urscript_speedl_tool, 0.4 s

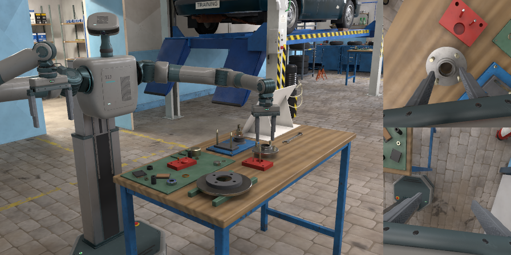R -532 324 1333, 0 100 0, -67 0 -75, 128. L 346 536 1706, 0 100 0, -100 0 -6, 63. Base. Camera 621, -1 27 96, 100 3 0

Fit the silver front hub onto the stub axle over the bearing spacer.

speedl(in_tool([0.000, 0.000, 0.000, 0.00, 0.00, 0.00]), a=5) # right
rq_move(0) # right
speedl(in_tool([0.002, -0.005, 0.060, 0.00, 0.00, 0.00]), a=5) # left
rq_move(129) # left
set_base([0.000, 0.000, 0.000])
